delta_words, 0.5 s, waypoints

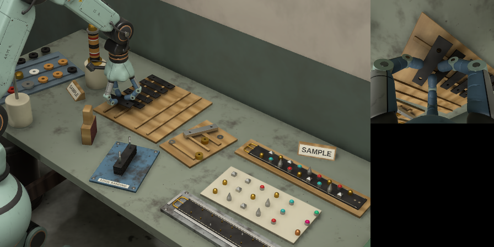R -181 1093 1652, 0 100 -1, 57 1 82, 27, tips 0 -26 133, 16 11 131, -16 10 131. Base. Camera 1133, 1 58 81, 100 -2 0

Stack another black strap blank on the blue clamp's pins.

R right 21 up 45 near 72 cw 19 close 19t500506498i496496498m505497498 B500500500
